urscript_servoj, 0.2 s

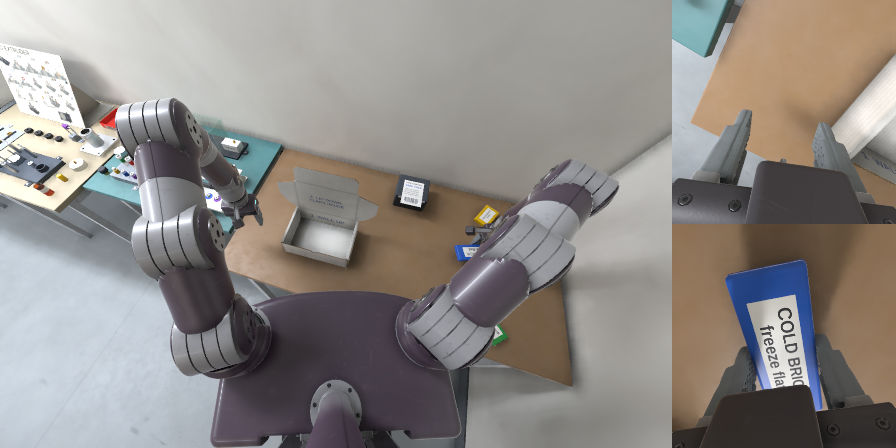R joints 49 57 19 83 0 21 42, 339 -513 45, -1 0 -100, -100 1 1, 57. L joints 12 45 9 106 0 20 -10, 439 270 131, 0 0 -100, 4 -100 0, 60. Torso joints 775. Base. Camera 10 -6 853, 49 -1 -87, -3 -100 0
servoj([0.8604, 0.9948, 0.3266, 1.4503, -0.0085, 0.3721, 0.7284]) # right
rq_move(99) # right
servoj([0.2169, 0.7792, 0.1581, 1.8523, -0.0050, 0.3504, -0.1734]) # left
rq_move(91) # left
set_torso([0.775])
set_base([0.000, 0.000, 0.0000])

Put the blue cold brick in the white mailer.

servoj([0.7803, 0.8409, 0.3988, 1.6305, -0.0144, 0.2756, 0.5527]) # right
rq_move(127) # right
set_base([0.000, 0.000, 0.0002])
